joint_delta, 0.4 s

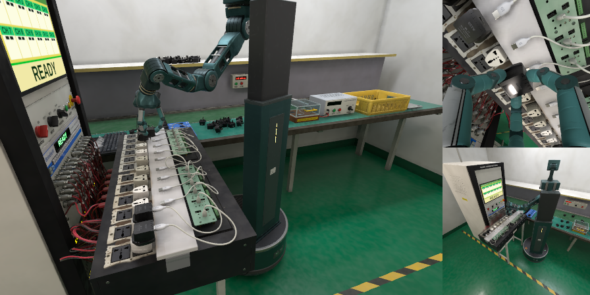R joints -101 47 65 -44 -107 -99, 55 540 225, 2 6 -100, -100 -9 -3, 37, tips 0 -26 152, 22 13 151, -25 14 152. Torso joints 721. Base. Camera -794 922 540, 68 -61 -41, -68 -74 -2

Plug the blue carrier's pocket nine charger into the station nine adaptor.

R533499473504542498485t499522490i479489489m526480483 B500500500
